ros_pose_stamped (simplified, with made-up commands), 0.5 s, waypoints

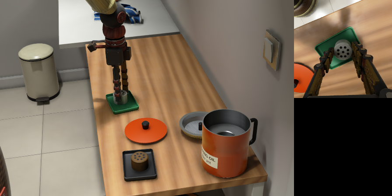R 401 531 45, 1 0 -100, 0 100 0, 47. Camera 706 -734 816, -14 84 -53, 99 14 -4
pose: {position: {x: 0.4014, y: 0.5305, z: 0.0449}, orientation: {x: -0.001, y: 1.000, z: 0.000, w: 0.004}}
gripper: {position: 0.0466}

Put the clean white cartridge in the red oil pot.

pose: {position: {x: 0.4061, y: 0.5269, z: 0.0704}, orientation: {x: -0.001, y: 1.000, z: 0.000, w: 0.004}}
gripper: {position: 0.0358}
